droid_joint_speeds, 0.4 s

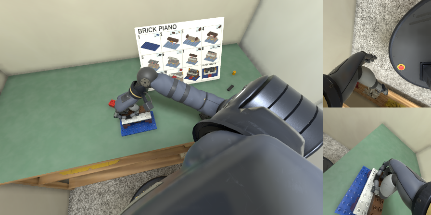R joints 9 34 -20 115 57 -77 -27, 424 -157 859, -5 2 -100, 49 87 -1, 8, tips 18 30 106, 18 62 107, 6 43 74, -10 40 66, -21 39 59. L joints -25 5 2 59 -1 -50 29, 32 271 460, -72 -21 -66, -53 -44 72, 96, tips 15 12 123, 21 -106 124, 4 -106 125, -13 -107 122, -28 -104 102. Torso joints 739. Base. Head -43 58. Camera 100 -47 1436, 39 -36 -85, -69 -73 0

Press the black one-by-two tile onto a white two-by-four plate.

[0.08, 0.05, 0.03, 0.10, 0.10, -0.11, 0.03, 0.62, -0.008, -0.045, 0.017, -0.006, 0.053, 0.015, 0.000, 0.000, 0.000, 0.000, 0.000, 0.000, 0.000, 0.000, 0.000, 0.00, 0.00, 0.00, 0.00, 0.00, 0.00, 0.00, 0.00, 0.000, 0.000, 0.000, 0.000, 0.000, 0.000, 0.000, 0.000, 0.000, 0.000, 0.000, 0.000, 0.000, 0.000, 0.000, 0.000, 0.000, 0.000, 0.000, 0.00, 0.00]
